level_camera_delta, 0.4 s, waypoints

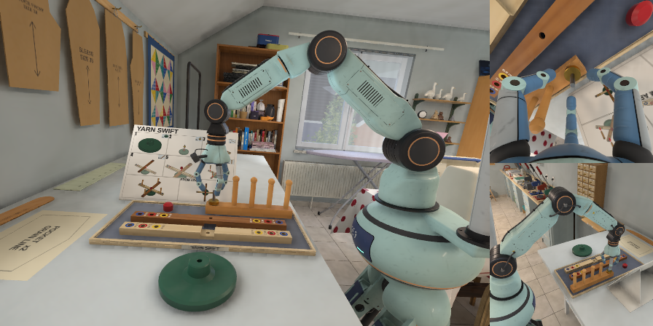R -81 264 751, 0 100 0, -40 0 92, 55, tips 0 -36 146, 31 18 146, -31 18 146. Base. Camera 1212, 2 22 98, 100 -8 0

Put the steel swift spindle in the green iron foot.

R502520505500500500492t500504500i496498500m504498500
